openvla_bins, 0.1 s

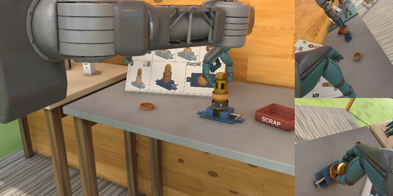R 246 -59 1144, 30 90 32, -95 24 21, 35, tips 16 22 124, 24 73 125, 7 70 125, -10 43 56. L -133 -147 1335, 5 94 34, -96 -5 29, 96, tips 15 12 123, 21 -106 124, 4 -106 125, -13 -107 122. Base. Camera 483, -4 -94 -34

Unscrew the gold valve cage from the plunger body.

128 128 128 126 87 113 53 128 129 128 128 128 128 128 128 128 128 128 128 128 128 128 128 128 128 255 128 128 128 128 128 128 128 128 128 128 128 128 128 128 128
